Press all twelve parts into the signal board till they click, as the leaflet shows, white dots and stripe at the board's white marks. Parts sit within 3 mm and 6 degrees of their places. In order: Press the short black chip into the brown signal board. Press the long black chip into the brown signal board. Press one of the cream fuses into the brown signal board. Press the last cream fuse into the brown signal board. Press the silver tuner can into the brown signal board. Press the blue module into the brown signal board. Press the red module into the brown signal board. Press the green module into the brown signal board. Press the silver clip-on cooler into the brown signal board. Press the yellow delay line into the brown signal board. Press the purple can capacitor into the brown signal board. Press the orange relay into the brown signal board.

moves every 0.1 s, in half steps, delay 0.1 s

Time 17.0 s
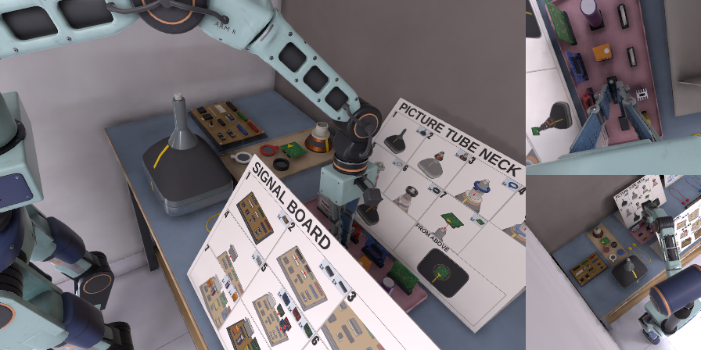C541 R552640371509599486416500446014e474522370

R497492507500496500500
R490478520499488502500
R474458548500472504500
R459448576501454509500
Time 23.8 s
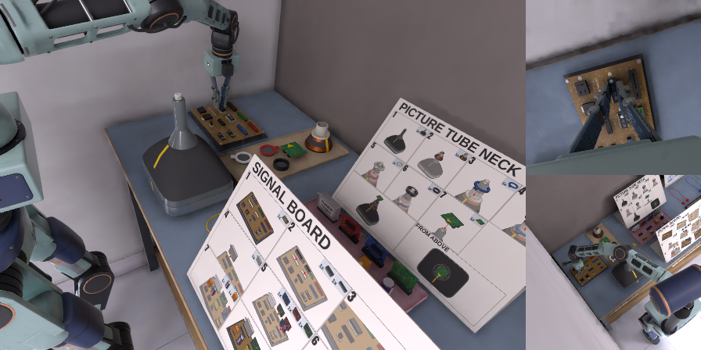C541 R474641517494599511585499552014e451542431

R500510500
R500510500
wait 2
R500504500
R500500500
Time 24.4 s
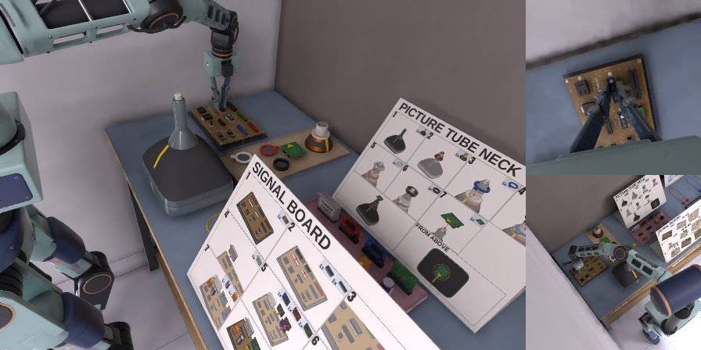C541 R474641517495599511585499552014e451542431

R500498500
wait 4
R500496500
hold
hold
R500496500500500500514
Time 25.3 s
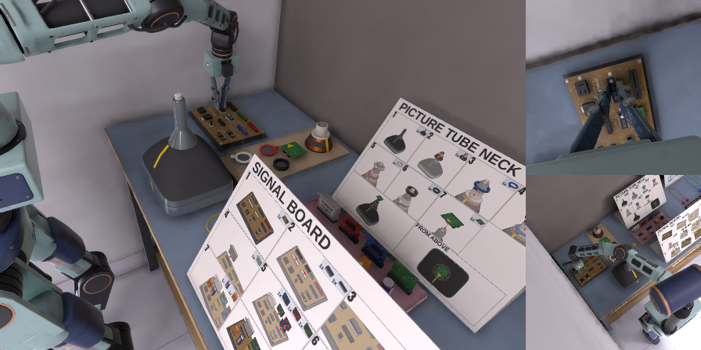C541 R474641517495599511585499552014e451542431

R500496500500500500507
hold
R498502499499500502500
R498498499
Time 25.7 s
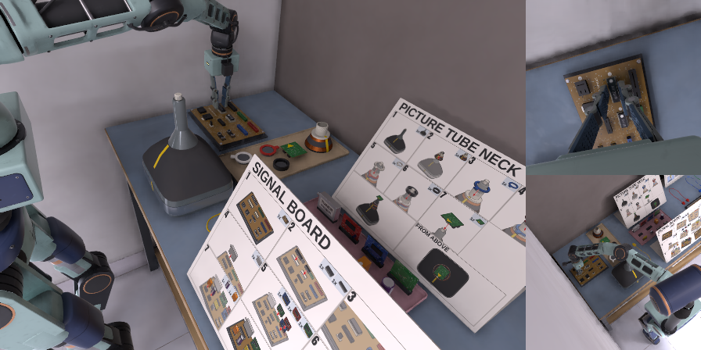C541 R473641517494599511585499552021e451541431

R501488498
R508474486498500499500
R516460465496500499500
R529460438494500498493e535448449
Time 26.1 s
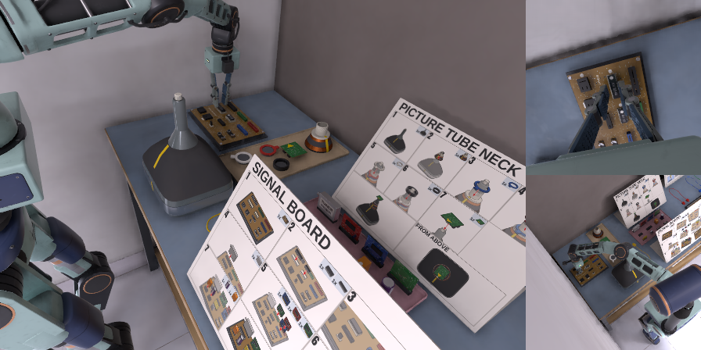C541 R475636514495599510585500552021e453536428

R543474409493498497500
R549490393490498498500
R553498383488500497500
R552500381486498497500
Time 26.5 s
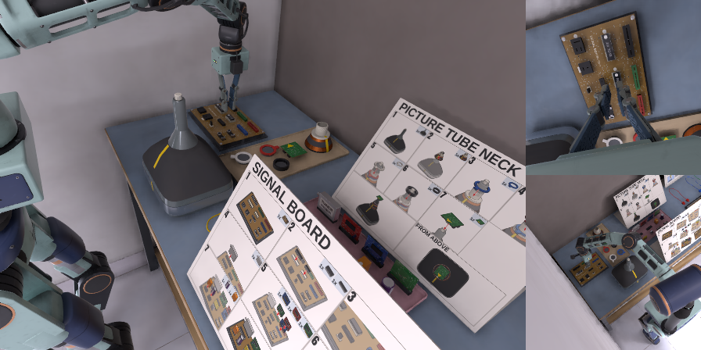C541 R487632489498600502585501552014e462525414

R554500381486498497500e524468439
R554500381486498497500e523474436
R554500381487498495500e521476437
R553500383487500495500
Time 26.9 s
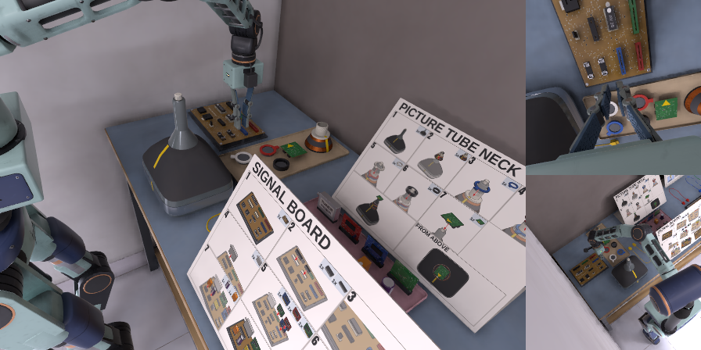C541 R497632466501600494584502554014e467518399

R555500384488500497500
R553502383488498497500
R554500380486498497500
R554500381486498497500
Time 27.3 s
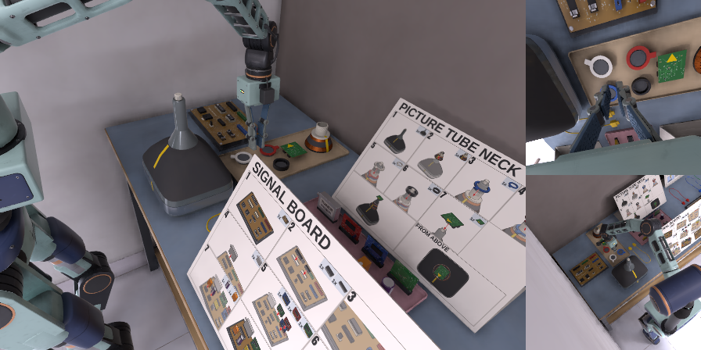C541 R509632440504599486584505554014e469513387

R554500386487500495500e507492449
R555502384487500495500
R554500381489498496500
R553500383488498497500
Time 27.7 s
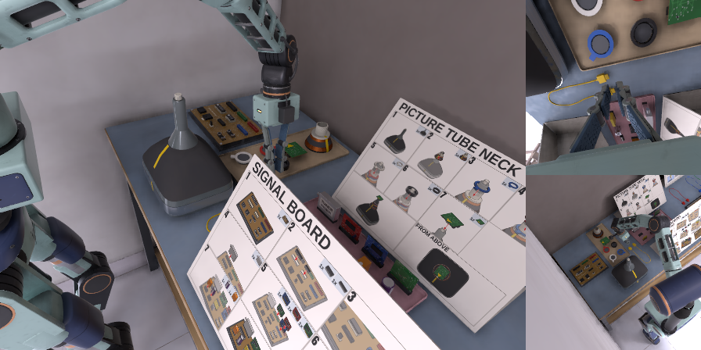C541 R520632414507597477584507554014e470511376

R554500381486500497500
R554502386487500495500e504506458
R555500384489498496500
R554500380489498496500
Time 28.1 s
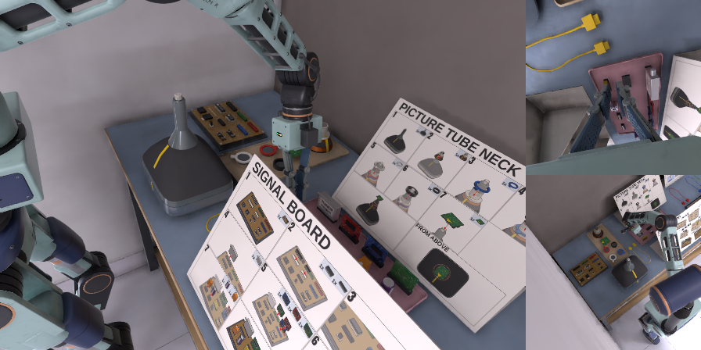C541 R532632389509595469584510554014e471512367

R554502380487498495500
R553508388487500495500
R552518391489500496500e509532467
R545530404491498496500e512540470
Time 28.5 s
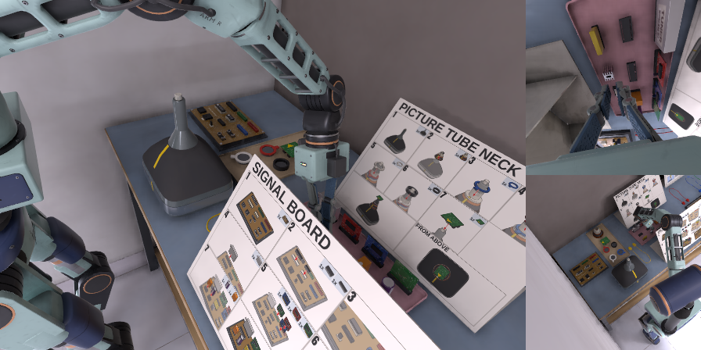C541 R545635361512591460584512553014e473517359

R528538434493498497500e510538485
R517534462
R508524486
R503512497499500497500
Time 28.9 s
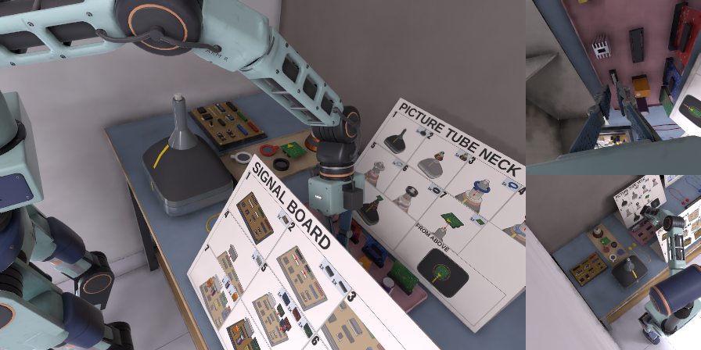C541 R548641353513590458583513554014e474524357

hold
hold
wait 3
R500502500
hold
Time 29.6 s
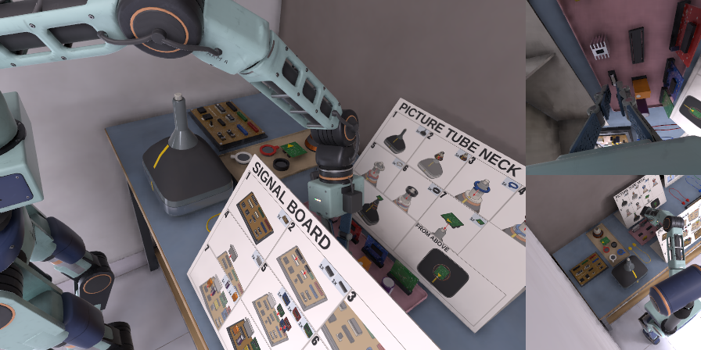C541 R548641353514590458583513554014e475524357

hold
hold
R499506502
R502512501
R502518501
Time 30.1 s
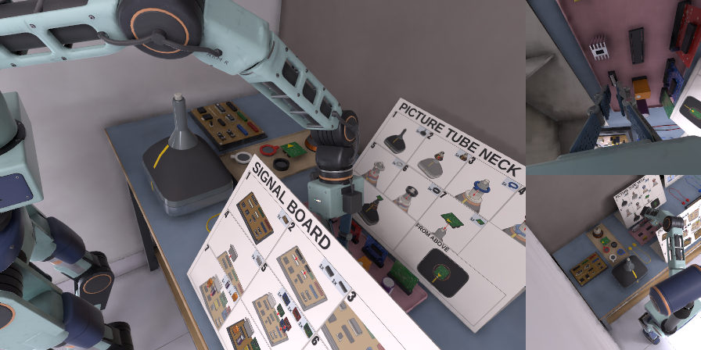C541 R548642354514590458583513554014e475525358

R500518500
R500514500
R500510500
hold
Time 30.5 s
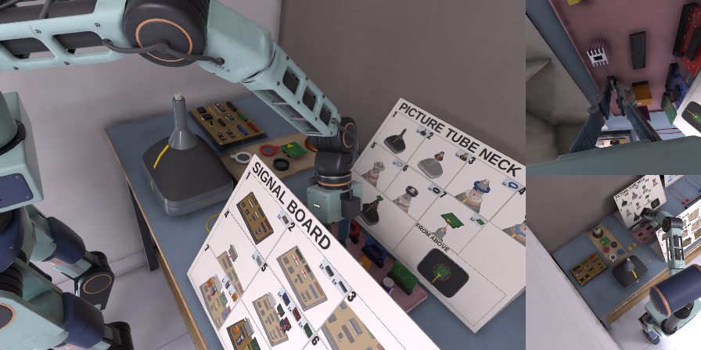C541 R548645354514589457583513554014e475527358

R500502500499500502486
hold
R498502499500500500500
R496500499
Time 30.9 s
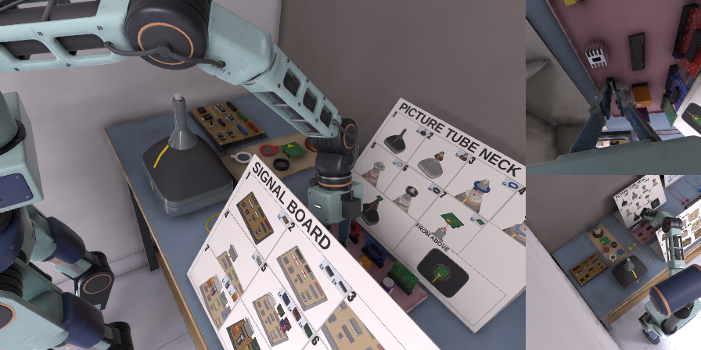C541 R548646354513589457583513554006e476528358

hold
hold
hold
R500496500
